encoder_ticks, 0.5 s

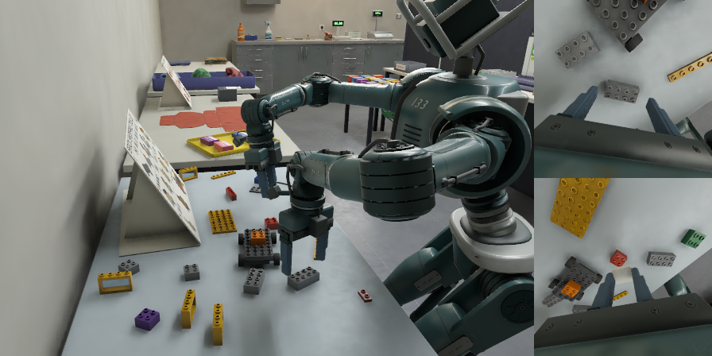R joints 92 17 -93 84 -77 89 -93, 454 -25 101, -17 6 -98, -35 -94 1, 30. L joints 102 59 -115 129 85 -75 26, 346 224 50, 2 1 -100, -69 -72 -2, 86. Torso joints 292. Base. Camera 309 1005 533, 14 -92 -36, -99 -15 0
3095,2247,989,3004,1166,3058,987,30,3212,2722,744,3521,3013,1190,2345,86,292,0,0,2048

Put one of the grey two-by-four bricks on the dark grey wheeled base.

3064,1961,987,2713,1137,3099,645,0,3212,2722,744,3521,3013,1190,2346,86,292,0,0,2048
